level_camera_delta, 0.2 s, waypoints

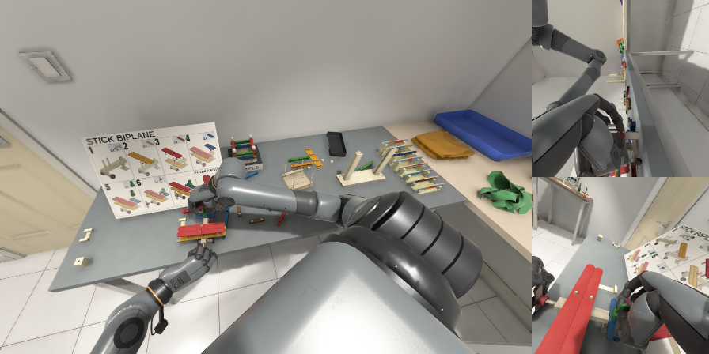R -217 549 320, -8 99 -10, -98 -7 16, 0, tips 16 38 107, 24 52 109, 6 45 63, -14 43 57. L -196 572 197, -1 52 85, -93 31 -20, 1, tips 17 -32 108, 25 -55 110, 6 -45 63, -14 -43 57. Base. Camera 609, 0 75 66, 100 0 0

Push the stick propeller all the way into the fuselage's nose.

R501509496499500499501t506516492i499484488m500500500r500500500 L499500502500500500499t502491496i499509495m500500500r500500500 B500500500
